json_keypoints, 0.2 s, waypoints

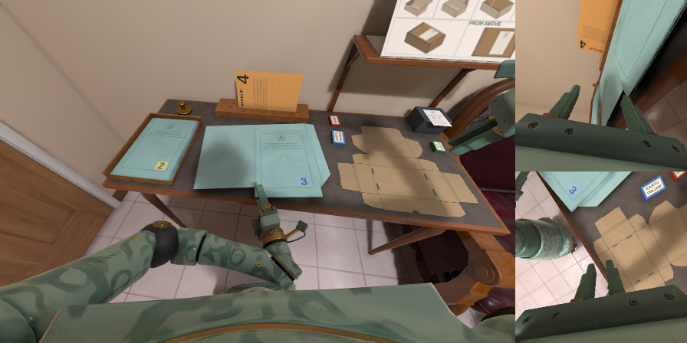R 403 -475 289, 13 23 -96, 87 -50 0, 19. L 401 -24 90, 98 20 -9, -9 -2 -100, 72. Base. Head -3 54. Camera 150 -4 573, 58 -3 -81, -5 -100 0
{"right": {"points": [386.6, -502.4, 404.5, 385.7, -465.2, 288.8, 419.5, -484.6, 288.9]}, "left": {"points": [283.5, -47.5, 100.2, 396.7, -24.7, 43.9, 404.7, -23.2, 135.3]}, "base": [0.0, 0.0, 0.000], "head": [-0.051, 0.949]}

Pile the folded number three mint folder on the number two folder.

{"right": {"points": [386.6, -502.0, 404.0, 385.8, -464.8, 288.2, 419.6, -484.3, 288.3]}, "left": {"points": [298.0, -46.6, 69.4, 410.7, -24.3, 11.9, 419.5, -21.9, 103.2]}, "base": [0.1, 0.1, 0.001], "head": [-0.054, 0.947]}
